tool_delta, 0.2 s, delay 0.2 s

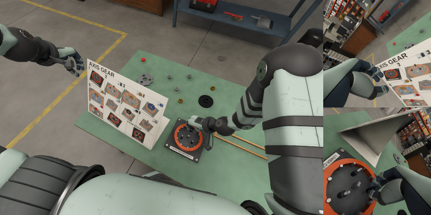R 144 650 252, 0 100 1, -74 0 67, 4, tips 13 30 104, 20 47 105, 5 46 105, -8 37 47. L -296 379 370, 0 100 0, -4 0 -100, 18, tips 12 -23 105, 20 -54 105, 5 -54 105, -8 -34 55. Base. Head 12 60. Camera 717, 0 87 50, 100 0 0

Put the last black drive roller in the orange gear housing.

R500500521500500500496t500506498i499497499m500496498r500500500 L500500500500500500501t500500500i500500500m500500500r500500500 B500500500 E500500
